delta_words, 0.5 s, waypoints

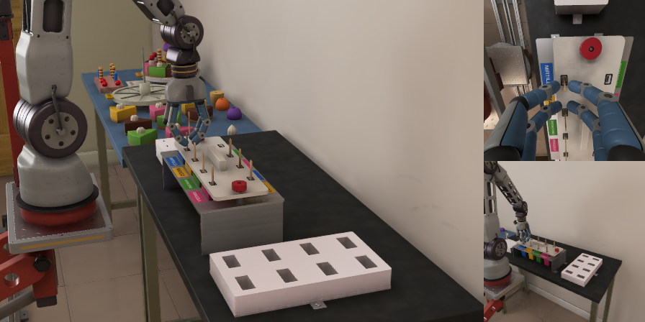R -133 542 1624, 2 100 -1, 95 -2 31, 11, tips 18 -13 146, 18 14 146, -18 11 146, -18 -12 146. Camera 698, 0 35 94, 100 1 0

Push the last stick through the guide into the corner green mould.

R left 1 up 15 away 13 open 5t500497500i500502500m500504500r500495500
